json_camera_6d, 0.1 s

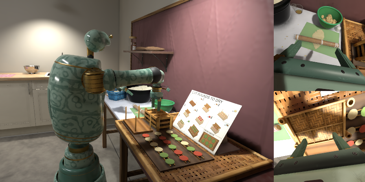R 136 120 1314, -4 98 20, 35 20 -92, 82. L -70 16 1627, 68 58 44, 40 21 -89, 110. Base. Camera 563, 3 -98 -21
{"right": {"position": [0.136, 0.120, 1.314], "rotation": [0.937, -0.034, 0.349, 0.348, 0.197, -0.916], "gripper": 0.082}, "left": {"position": [-0.070, 0.016, 1.627], "rotation": [0.612, -0.787, 0.084, 0.398, 0.214, -0.892], "gripper": 0.110}, "base": [0.000, 0.000, 0.000]}

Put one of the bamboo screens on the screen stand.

{"right": {"position": [0.140, 0.125, 1.318], "rotation": [0.937, -0.043, 0.347, 0.348, 0.200, -0.916], "gripper": 0.082}, "left": {"position": [-0.071, 0.012, 1.626], "rotation": [0.612, -0.786, 0.084, 0.397, 0.213, -0.893], "gripper": 0.110}, "base": [0.000, 0.000, 0.000]}
